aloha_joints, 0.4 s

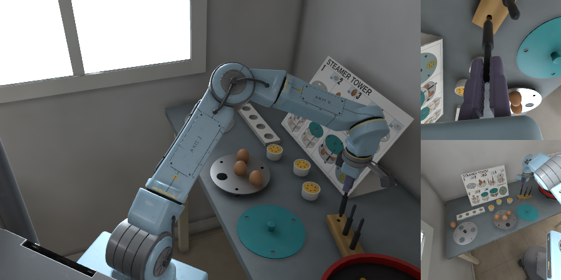R joints 5 50 -66 88 -108 -87 54, 469 -372 152, 0 -1 -100, -96 28 0, 7. Torso joints 514. Base. Camera -368 -338 862, 73 31 -60, 41 -91 2
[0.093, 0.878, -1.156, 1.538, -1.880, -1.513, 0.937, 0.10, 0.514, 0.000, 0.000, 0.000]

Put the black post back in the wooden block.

[0.113, 0.883, -1.147, 1.531, -1.874, -1.522, 0.941, 0.00, 0.514, 0.000, 0.000, 0.000]
